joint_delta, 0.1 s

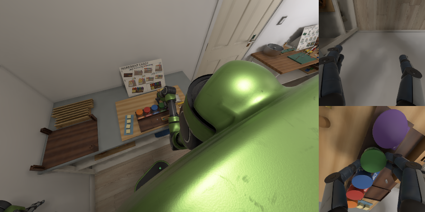R joints 38 5 101 27 -77 137, 470 -462 77, -2 1 -100, -99 -11 2, 50, tips 0 -32 144, 12 36 147, -12 36 147. L joints 35 10 96 -39 -111 -75, 407 529 84, 11 8 -99, -86 50 -6, 126, tips 0 75 145, 12 -74 147, -12 -74 147. Torso joints 676. Base. Head -45 55. Camera 84 -51 871, 40 -40 -82, -70 -71 0

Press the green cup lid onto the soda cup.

R500500500500501499502t500498500i500502500m500502500 B500500500
